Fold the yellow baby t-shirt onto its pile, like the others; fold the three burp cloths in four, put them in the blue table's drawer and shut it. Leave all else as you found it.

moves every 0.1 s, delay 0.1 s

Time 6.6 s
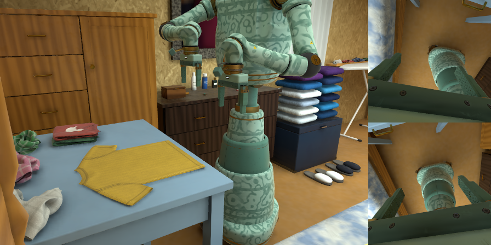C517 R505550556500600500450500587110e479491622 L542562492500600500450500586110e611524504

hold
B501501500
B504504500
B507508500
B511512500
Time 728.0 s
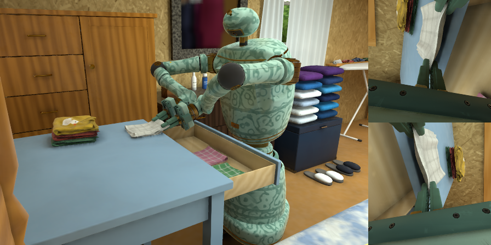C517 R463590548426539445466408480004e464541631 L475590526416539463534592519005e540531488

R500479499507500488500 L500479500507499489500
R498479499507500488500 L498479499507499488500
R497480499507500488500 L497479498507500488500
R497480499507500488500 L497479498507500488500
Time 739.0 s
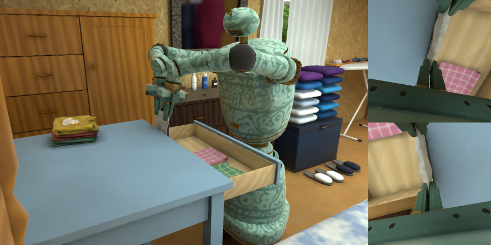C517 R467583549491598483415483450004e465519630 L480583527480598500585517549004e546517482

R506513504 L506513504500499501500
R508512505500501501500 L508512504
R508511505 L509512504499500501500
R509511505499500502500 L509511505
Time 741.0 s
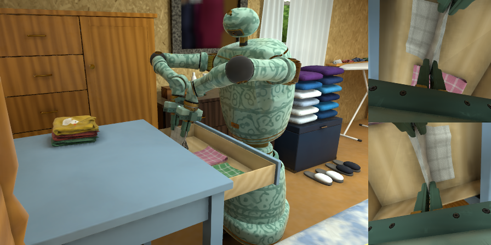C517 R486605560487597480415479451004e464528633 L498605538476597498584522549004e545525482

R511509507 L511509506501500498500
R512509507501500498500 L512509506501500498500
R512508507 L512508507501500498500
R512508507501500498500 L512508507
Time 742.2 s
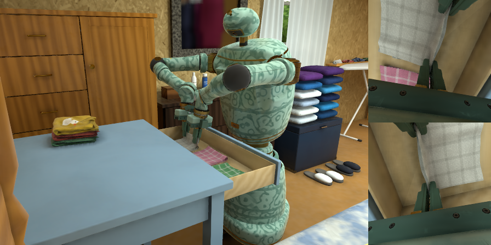C517 R500616569495599485414488450004e464536631 L513616547485599503586511551004e543533483

R506504503501500498500 L506504503501501498500
hold
L501500501
hold
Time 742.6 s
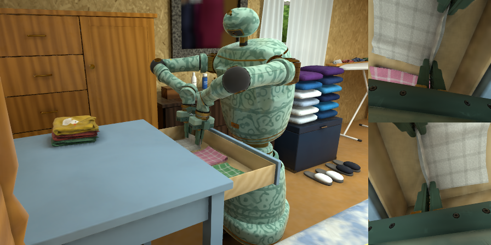C517 R502618570497599486414491450004e464537631 L515618548487599504586509550004e543534483

hold
R504499503501500499515 L504499501501499499515
R507498505501500498516 L508499503501499498516
R511496507502500497500 L511497506502500498500
R512494508502500497500 L513493507502500497500
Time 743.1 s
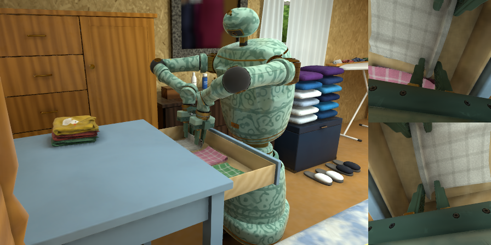C517 R504617570499599487414493450020e464537631 L516617549488599505586507551020e543534483

R509490506 L510489505
R505486503501499499500 L505486503
R501483501 L502484501
R500483500500500499500 L500483499
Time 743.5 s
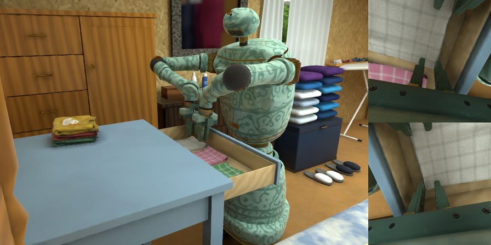C517 R507613573502599489414496450020e464533632 L520613551491599507586504551020e543530483

R500482499 L499482499
R499483499 L499482499
R498483498500500501500 L499483499
R498484497 L498484498
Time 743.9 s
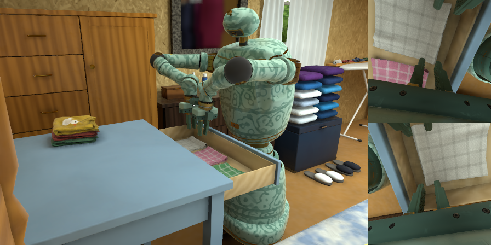C517 R507606572502599489414497450020e464527633 L519605550491599507586504551020e545524482

R499484497500500501500 L498484496499500501500
R498484497499500501500 L499484495
R498484495499500502500 L499484495499500501500
R497485495499500502500 L498485494499500502500
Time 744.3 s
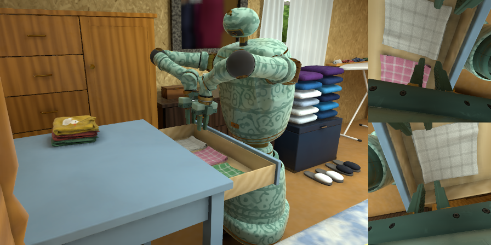C517 R506600571501599488414495450020e465523633 L519600549490599506586506551020e546520481

R497485494 L498485492
R497485493499500501500 L498485491499500501500
R497485492499500502500 L497485491499500501500
R497486492 L497485491
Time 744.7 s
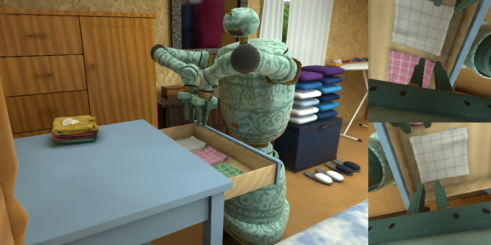C517 R504593568499599487414492450020e466517632 L518593545488599505586508550020e550514479

R497487492 L498486491499500501500
R497488493500500501500 L498488491499500502500
R497490494 L499491493
R498493496499500501500 L499493495
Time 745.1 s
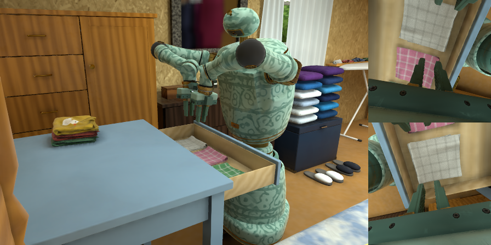C517 R503588565497599486414491450020e466514630 L517588542486599504586510550020e553512477

L499496497
R500499500
hold
hold
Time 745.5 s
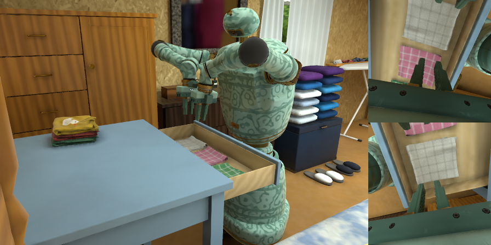C517 R502586564497599486414490450020e467513630 L516586540486599504586511550020e555511476

B497500500
B487499500
B473500500
B460500500
B450500499
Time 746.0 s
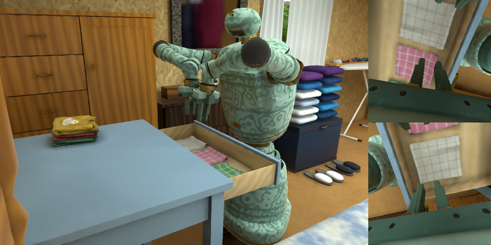C517 R509587568497599486414490450020e475513635 L522586544486599504586510550020e563511481

B443500500
B438500500
B436500500
B439500500
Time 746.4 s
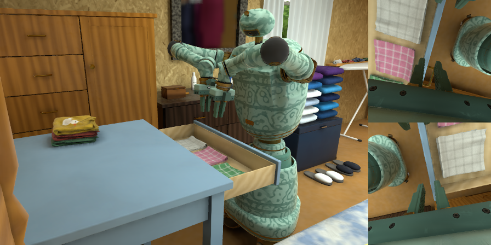C517 R529586580497599486414490450020e497513648 L543586556486599504586510550020e584511494

R500499500 B446500500
B457500500
B469500500
B483500500
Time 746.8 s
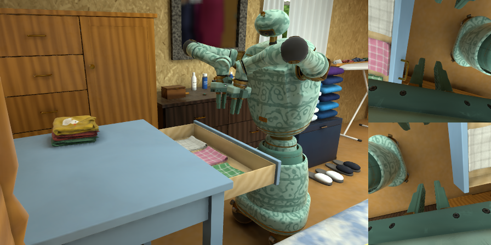C517 R548586591496599485414490450020e513513657 L561586567485599504586511550020e600511503

hold
hold
hold
hold
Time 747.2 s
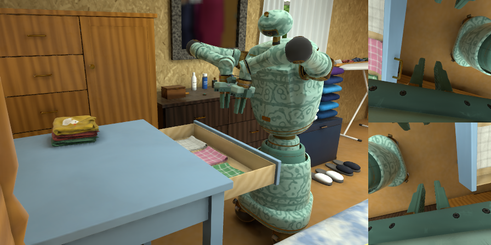C517 R549586592497599486414490450020e514513658 L563586568486599504586510550020e602511504

hold
hold
hold
hold
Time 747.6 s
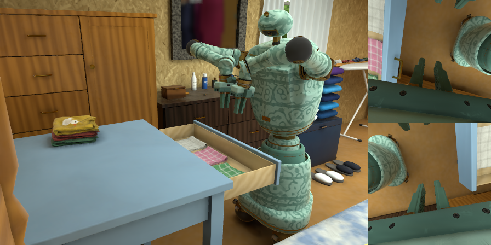C517 R550586592497599486414490450020e514513658 L563586568486599504586511550020e602511504

L501500499
L500501492498500502500
L499503483496500505497
L499505472494500508500
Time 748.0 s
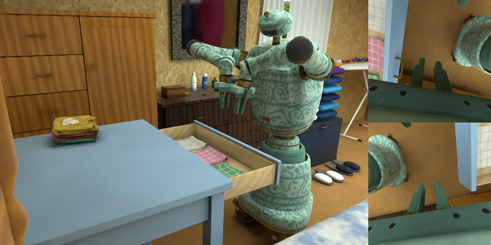C517 R550586592497599486414490450020e514513658 L563587565483598501585514550020e603511503

L499508464492500509500
L499510461491500510500
L499512462490499511500
L499514464491499511495
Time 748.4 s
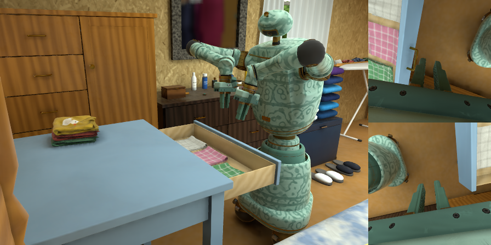C517 R550586592497599485414490450020e514513658 L563591549469594490582532548017e612514495

L499515466491499510493
L500517466492499509500
L499519467492499510500
L500522469492499510500
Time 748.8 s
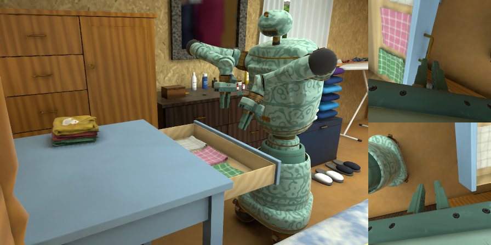C517 R550586592497599485414490450020e514513658 L562597537458589480576546545010e618520491

L500524470492499510500
L500523473493499509500
L501522477494500508503
L501518483496500506500e515523496
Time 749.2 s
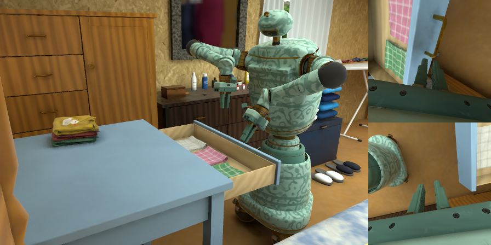C517 R550586592497599486414490450020e514513658 L562607525447580470569560540010e626531487

L500513488497500505496e514522497
L500507493e510514498
L501502498499500501500
hold
